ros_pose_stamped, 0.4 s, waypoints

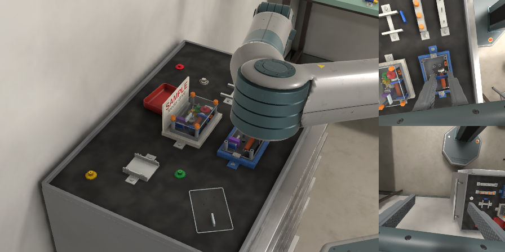R 470 -223 417, 0 0 -100, 0 100 0, 128. L 455 277 79, 1 0 -100, -100 -5 -1, 27. Base. Camera 121 1153 858, 38 -65 -66, -85 -53 3
right_pose: {position: {x: 0.4697, y: -0.2234, z: 0.4168}, orientation: {x: 0.000, y: -1.000, z: 0.000, w: 0.001}}
right_gripper: {position: 0.1280}
left_pose: {position: {x: 0.4550, y: 0.2775, z: 0.0788}, orientation: {x: -0.723, y: 0.691, z: -0.002, w: 0.003}}
left_gripper: {position: 0.0273}
base: {forward: 0.0000, left: 0.0000, turn_left: 0.000}

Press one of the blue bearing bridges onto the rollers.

right_pose: {position: {x: 0.4706, y: -0.2238, z: 0.4164}, orientation: {x: 0.000, y: -1.000, z: 0.000, w: 0.000}}
left_pose: {position: {x: 0.4511, y: 0.2814, z: 0.0516}, orientation: {x: -0.733, y: 0.680, z: 0.001, w: 0.001}}
left_gripper: {position: 0.0000}
base: {forward: -0.0002, left: 0.0002, turn_left: 0.000}
